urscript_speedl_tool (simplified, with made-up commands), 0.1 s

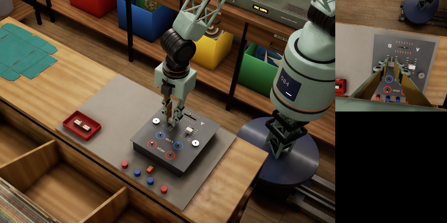R 55 1050 899, -1 100 0, 82 1 -58, 23. Base. Camera 1154, 3 75 66, 100 -4 0

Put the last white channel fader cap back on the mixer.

speedl(in_tool([0.000, 0.000, 0.000, 0.00, 0.00, 0.00]), a=5)
rq_move(203)
set_base([0.000, 0.000, 0.00])
